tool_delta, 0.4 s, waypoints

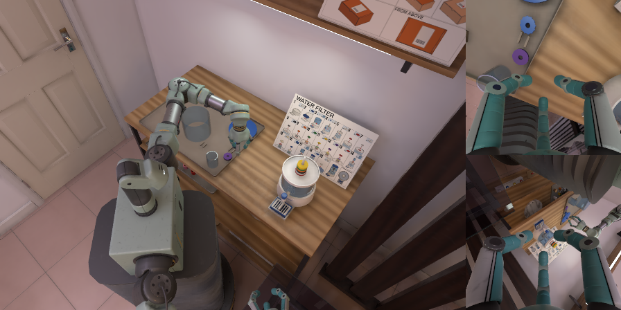R 84 969 180, -8 64 76, -6 -77 64, 40, tips 0 -28 147, 24 14 147, -24 14 147. L 14 1139 868, 0 100 0, 94 0 34, 42, tips 0 29 147, 25 -15 147, -25 -15 147. Base. Camera 1268, -1 81 59, 100 2 0

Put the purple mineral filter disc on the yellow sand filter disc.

R500500500500500500501t500499501i500500500m499500500 L553457558500500500501t500500500i500499500m500500500 B500500500
